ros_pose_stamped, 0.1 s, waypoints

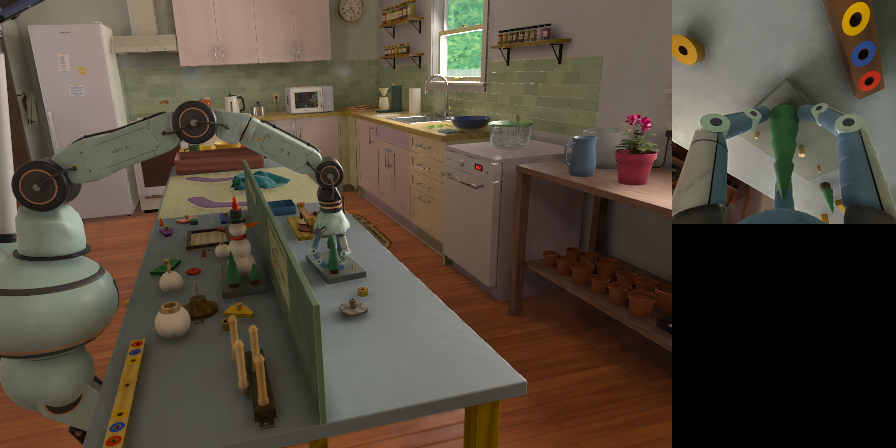R 530 -386 49, 2 1 -100, 11 99 1, 36, tips 0 -27 146, 23 13 146, -22 12 146. Base. Camera -349 -1316 554, 66 69 -30, 71 -70 -5
pose: {position: {x: 0.5304, y: -0.3857, z: 0.0491}, orientation: {x: 0.057, y: 0.998, z: 0.004, w: 0.012}}
gripper: {position: 0.0364}
thumb: {thumb_x: 0.0000, thumb_y: -0.0266, thumb_z: 0.1460}
index: {index_x: 0.0231, index_y: 0.0130, index_z: 0.1460}
middle: {middle_x: -0.0224, middle_y: 0.0122, middle_z: 0.1462}
base: {forward: 0.0000, left: 0.0000, turn_left: 0.000}

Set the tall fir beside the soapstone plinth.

pose: {position: {x: 0.5307, y: -0.3860, z: 0.0492}, orientation: {x: 0.057, y: 0.998, z: 0.004, w: 0.012}}
gripper: {position: 0.0412}
thumb: {thumb_x: 0.0000, thumb_y: -0.0289, thumb_z: 0.1460}
index: {index_x: 0.0253, index_y: 0.0140, index_z: 0.1460}
middle: {middle_x: -0.0246, middle_y: 0.0135, middle_z: 0.1462}
base: {forward: 0.0000, left: 0.0001, turn_left: 0.000}
